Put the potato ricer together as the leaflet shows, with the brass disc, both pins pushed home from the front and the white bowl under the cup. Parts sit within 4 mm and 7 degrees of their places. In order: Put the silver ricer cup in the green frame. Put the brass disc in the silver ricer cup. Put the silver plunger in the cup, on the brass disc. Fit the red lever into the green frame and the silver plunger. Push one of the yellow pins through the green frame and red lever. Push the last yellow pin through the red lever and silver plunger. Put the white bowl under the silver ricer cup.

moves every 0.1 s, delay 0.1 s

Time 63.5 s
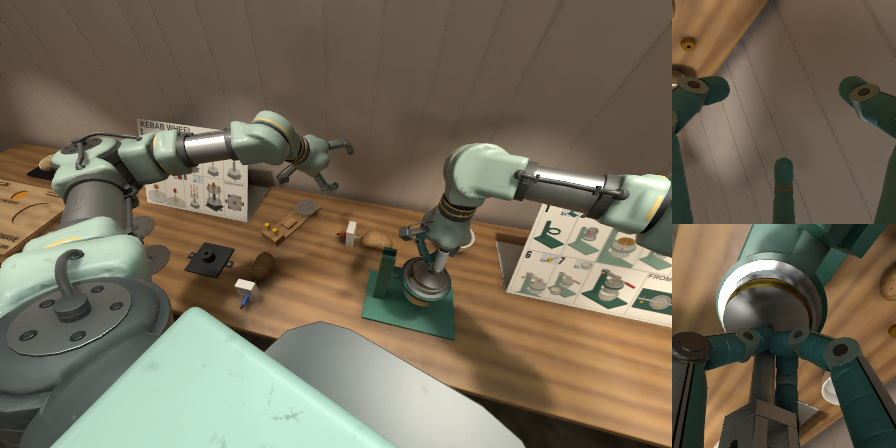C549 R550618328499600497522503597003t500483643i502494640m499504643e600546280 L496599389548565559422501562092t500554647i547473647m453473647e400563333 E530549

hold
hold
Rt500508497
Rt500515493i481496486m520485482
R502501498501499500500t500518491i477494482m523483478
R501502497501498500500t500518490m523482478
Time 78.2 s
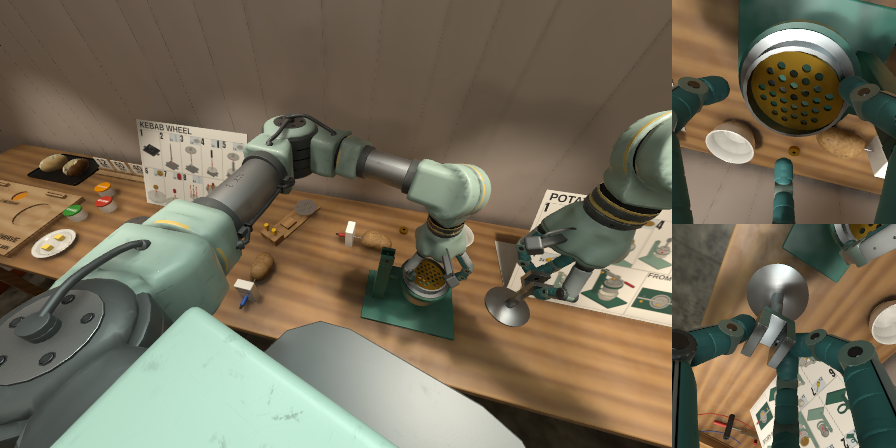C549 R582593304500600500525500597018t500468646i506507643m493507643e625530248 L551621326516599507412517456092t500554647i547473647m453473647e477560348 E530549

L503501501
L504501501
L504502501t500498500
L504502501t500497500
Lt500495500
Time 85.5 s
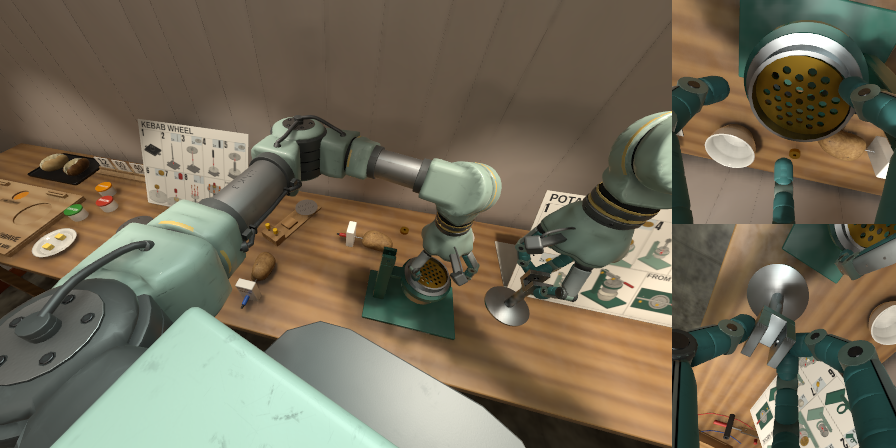C549 R583593304500600500525500597018t500468646i506507643m494507643e626531249 L554621326513599505411514456092t500554646i547473647m453473647e482560347 E530549

L500499501t500470495
L500497501t500472495
L501495502t500475495
L502493502t500477496
L503492503t500480496
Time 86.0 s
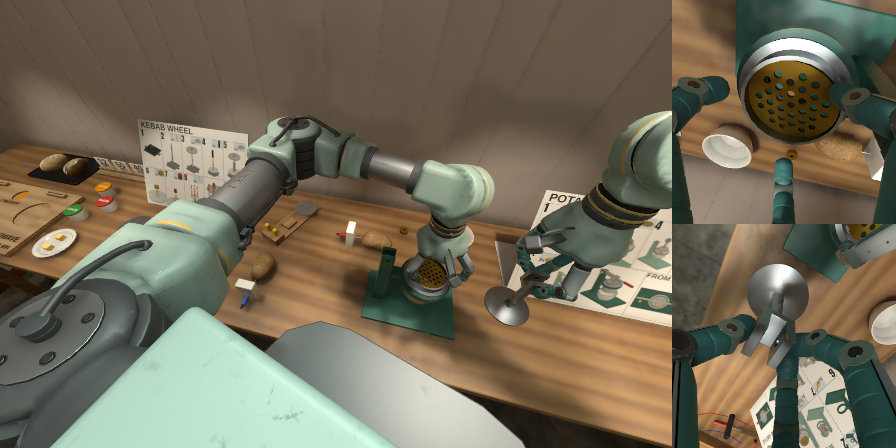C549 R582593304500600500525500597018t500468646i506507643m494507643e626531249 L552621326513599505412514455087t500546646i547473647m453473647e479560348 E530549

L503493503t500482497
L504495502t500485497
Lt500486498
L503498502t500488498
Lt500490498
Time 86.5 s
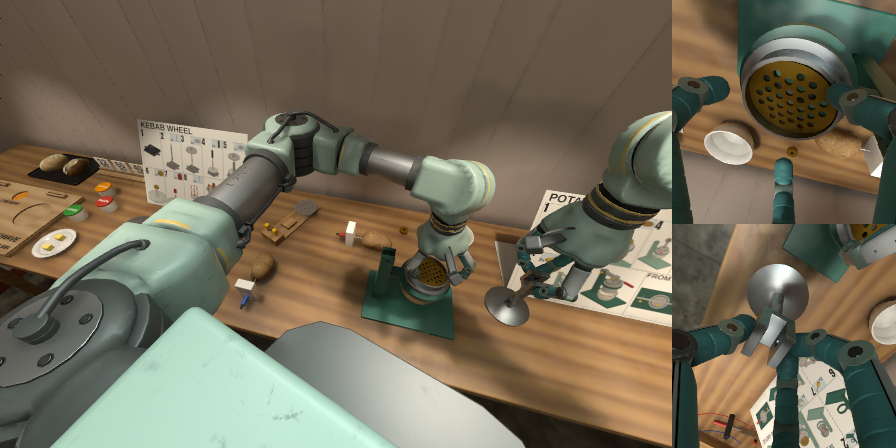C549 R582593304500600500525500597018t500468646i506507643m494507643e625530249 L552619326514599506412515455086t500545646i547473647m453473647e478559348 E530549

Lt500491499
Lt500493499
Lt500494499
Lt500495499
Lt500496499
Lt500496500
Lt500497500
Lt500498500
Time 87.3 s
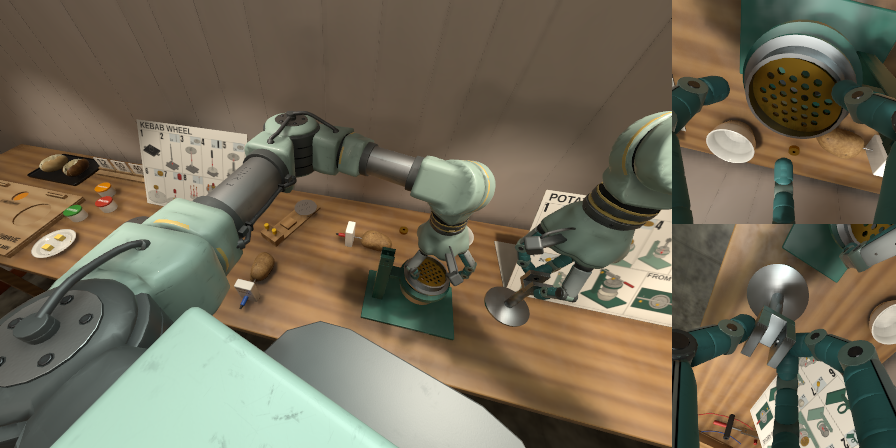C549 R582593304500600500525500597018t500468646i506507643m494507643e625530248 L552619326515599506412516455089t500549646i547473647m453473647e478559348 E530549

Lt500498500
L499500499t500499500
L499503499t500502500
L499505498t500505500
L499505499t500505500
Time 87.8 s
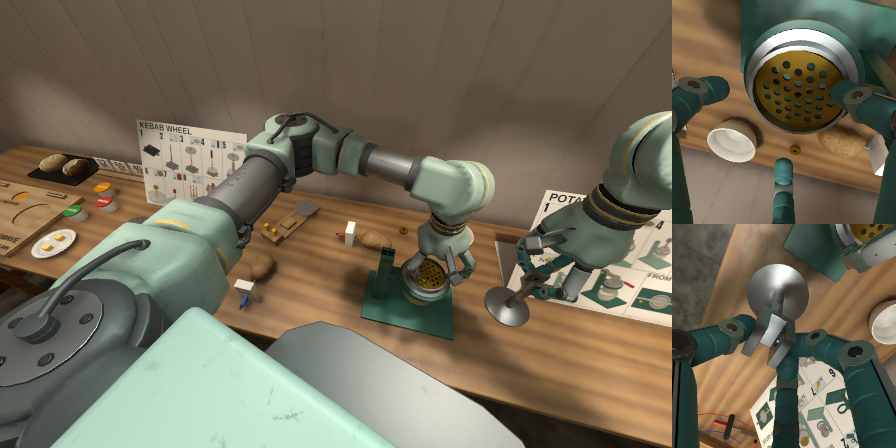C549 R582593304500600500525500597018t500468646i506507643m494507643e625530248 L552620326515599507412517455089t500549647i547473647m453473647e477559348 E530549

L499503499501500499500
L498500498502500497500t500502500
L496497497504500493500
L494495497505500489500
L493493497507500486500
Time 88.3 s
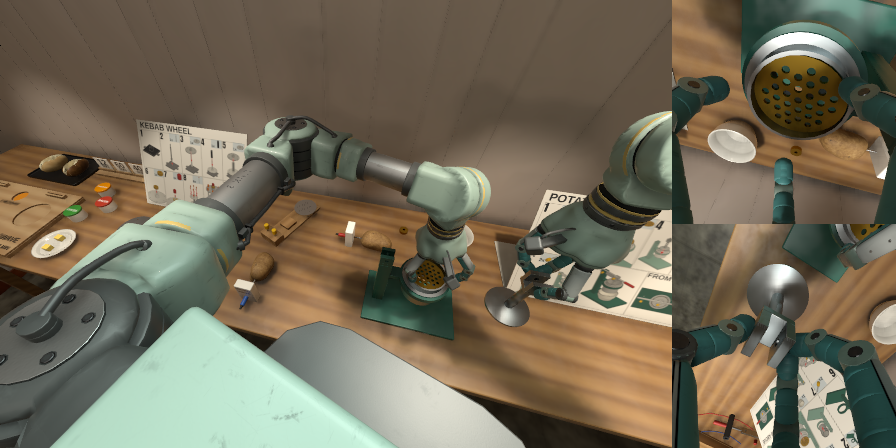C549 R582593304500600500525500597018t500468646i506507643m494507643e625530248 L552621326519598509413522456092t500554647i547473647m453473647e475562348 E530549

L492492497508500484500
L492492496509500483500
L492492496509500482500
L492492495509500482500
L492492495508500483500
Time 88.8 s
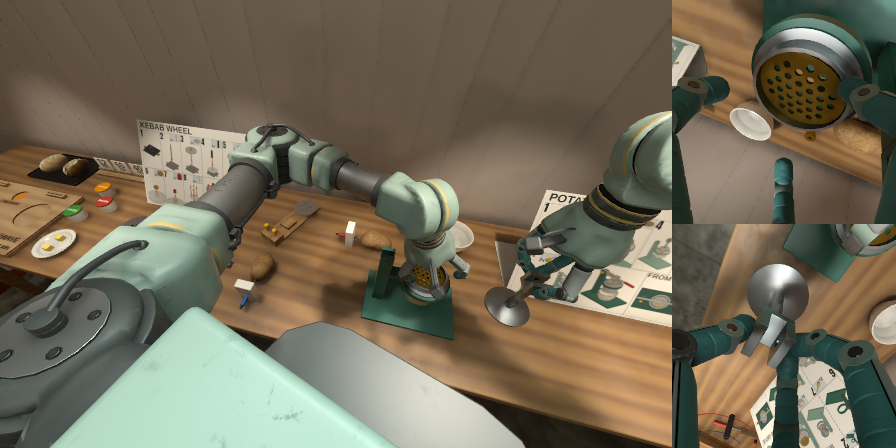C549 R582593304500600500525500597018t500468646i506507643m494507643e625530248 L550618325538590519419543459092t500554647i547473647m453473647e467566349 E530549

L492492495508500484500t500501500
Ri491488492m510489492 L491493495507500487500
L491493495505500491500
L492493495
Ri489490492m510491493 L493492495500500499500
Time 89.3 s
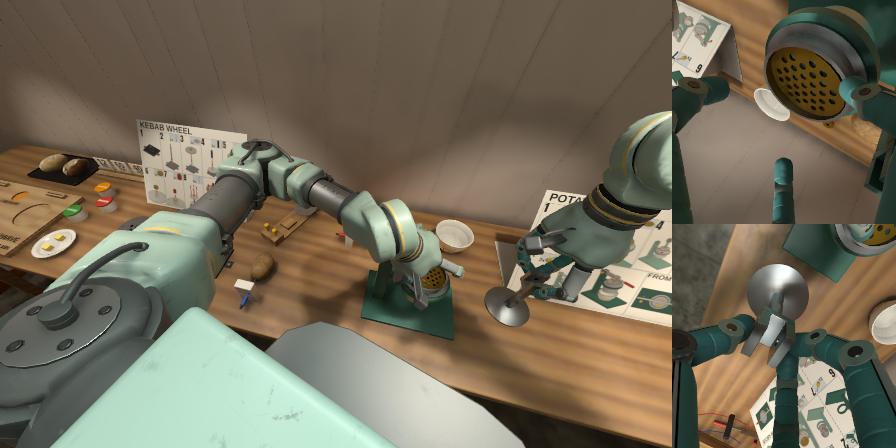C549 R582593304500600500525500597018t500467647i506507643m494507643e625530248 L547615324555578528430562465093t500555647i547473647m453473647e459573349 E530549

L494491496499500501500
L495490497499500502500
L497492498499500502500
hold
hold
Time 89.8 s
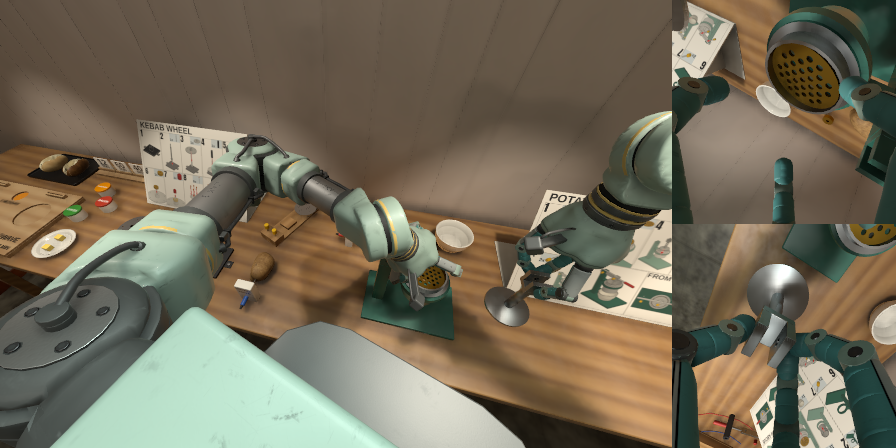C549 R582593304500600500525500597018t500468647i506507643m494507643e625530248 L545612323555579527430562464093t500555647i547473647m453473647e458570349 E530549

hold
hold
L499496499t500492500i493504500m507504500
L499494499500500501500t500488500i490506500m510506500
L500494499498500504500t500488500i490506500m510506500
L502496500497500507500t500488500i490506500m510506500
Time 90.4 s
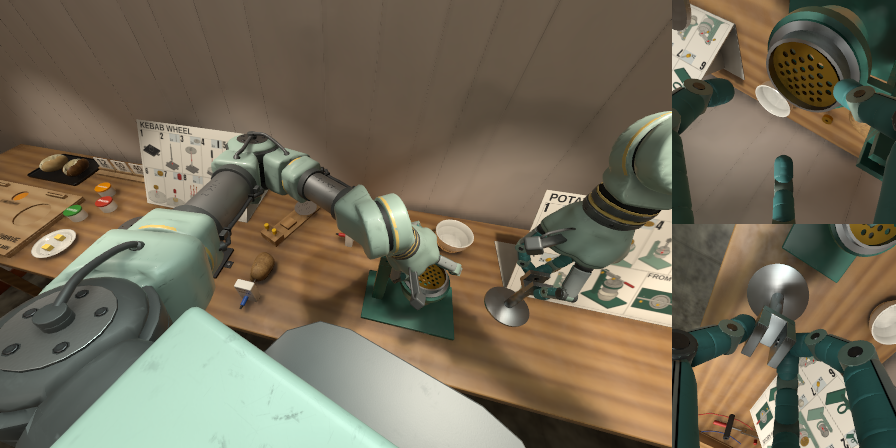C549 R582593304500600500525500597018t500468647i506507643m494507643e625530248 L545612323555579527429561464080t500548647i542476647m458476647e458569350 E530549

L503499500495499509500t500488500i489506500m510506500
L503502500494499511500t500488500i489506500m510506500e515489500
L503504500493499513500t500488500i489506500m511506500
L504505501493499513500t500488500i489506500m511506500
L504505501493499513500t500499499i498501499m502502499
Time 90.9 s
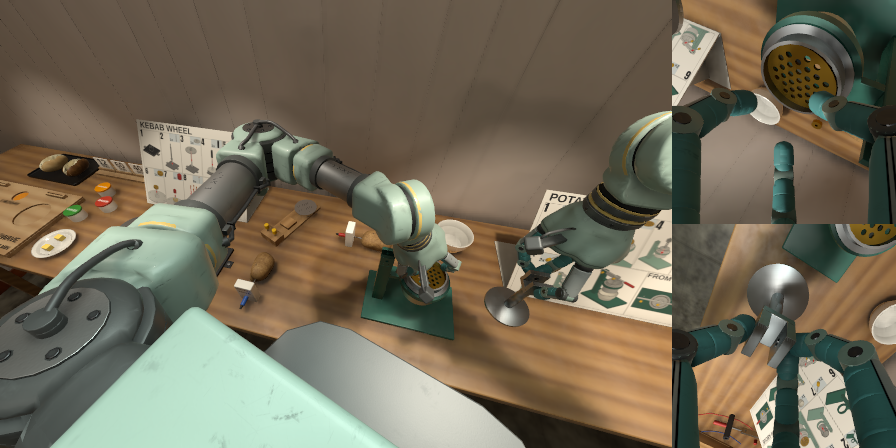C549 R582593304500600500525500597018t500468647i506507643m494507643e625530248 L546612323544587522423549460044t500529647i526485647m473484647e463563350 E530549

L503505500493499513500t500495498i493504497m506504497
L503505501493499513500t500496500i496502500m503502500
L503505501493499513500t500497501i497502501
L504505501493498513500t500498501i499501501m502501501
L504505501493498513500t500498499i497502499m502501499
